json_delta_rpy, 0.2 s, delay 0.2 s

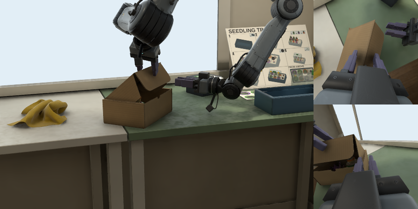R 223 -133 116, 100 -5 5, -5 -100 -2, 20. L 304 1 186, 11 -57 -81, -99 3 -16, 50. Base. Camera -260 1592 521, 31 -91 -27, -95 -31 -2

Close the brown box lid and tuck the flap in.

{"left": {"position": {"x": 0.8, "y": -1.1, "z": -1.4}, "rotation": {"roll": -0.2, "pitch": -4.5, "yaw": 0.6}, "grip": 0.37}}
